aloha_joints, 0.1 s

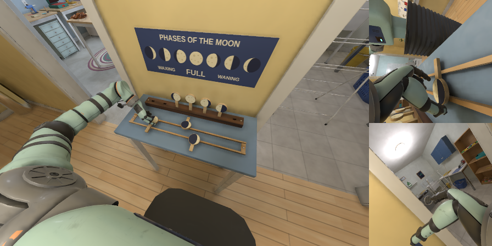R joints 9 130 27 134 -154 61 -6, 483 -223 1317, 80 59 -5, 59 -81 -3, 81, tips 13 -10 103, 18 89 104, 3 90 105. L joints 30 64 -24 79 -98 104 8, 455 352 833, 37 -35 -86, 68 73 0, 45, tips 12 0 104, 13 -79 105, 6 -36 62. Torso joints 232. Base. Head 20 46. Camera 138 28 1347, 54 23 -81, 34 -94 -5
[0.532, 1.124, -0.426, 1.375, -1.710, 1.824, 0.143, 0.55, 0.012, 0.000, 0.104, 0.013, -0.079, 0.105, 0.006, -0.036, 0.062, 0.154, 2.271, 0.479, 2.331, -2.683, 1.070, -0.108, 1.00, 0.013, -0.010, 0.103, 0.018, 0.089, 0.104, 0.003, 0.090, 0.105, 0.232, 0.000, 0.000, 0.000, 0.346, 0.811]

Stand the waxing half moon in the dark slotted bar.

[0.530, 1.111, -0.436, 1.357, -1.716, 1.812, 0.131, 0.47, 0.012, -0.005, 0.104, 0.013, -0.074, 0.105, 0.006, -0.036, 0.062, 0.154, 2.271, 0.479, 2.332, -2.684, 1.070, -0.108, 1.00, 0.013, -0.010, 0.103, 0.018, 0.089, 0.104, 0.003, 0.090, 0.105, 0.232, 0.000, 0.000, 0.000, 0.346, 0.811]
